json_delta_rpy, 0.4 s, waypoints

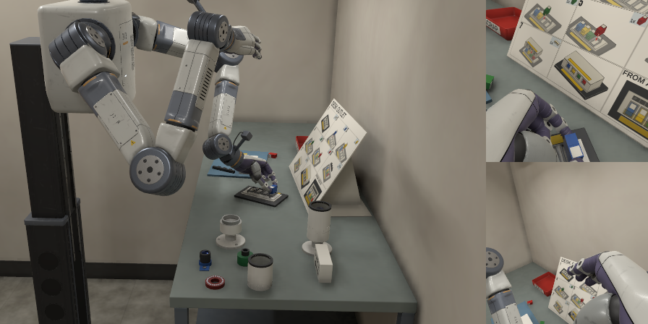R 406 -67 493, -20 75 -63, 84 46 28, 96, tips 15 -12 123, 21 106 124, 4 106 125, -13 107 122, -28 104 102. L 536 146 43, 57 -34 -74, -50 -87 2, 14, tips 15 -27 124, 16 -66 125, 6 -45 62, -10 -42 56, -22 -42 51. Base. Camera 447 -1429 700, 0 94 -34, 100 1 2

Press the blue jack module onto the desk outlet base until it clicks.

{"right": {"position": {"x": -0.2, "y": 0.0, "z": 0.0}}, "left": {"position": {"x": -1.0, "y": -0.2, "z": -8.0}, "rotation": {"roll": 0.1, "pitch": 0.1, "yaw": 0.0}, "grip": 0.00, "thumb": {"thumb_x": 2.1, "thumb_y": -20.5, "thumb_z": -6.8}, "index": {"index_x": 3.0, "index_y": 19.9, "index_z": -6.9}, "middle": {"middle_x": 0.0, "middle_y": 0.7, "middle_z": 0.8}, "ring": {"ring_x": -0.2, "ring_y": -0.2, "ring_z": -0.3}, "little": {"little_x": 0.4, "little_y": 0.0, "little_z": 0.0}}, "base": {"forward": 0.0, "left": 0.1, "turn_left": 0.0}}
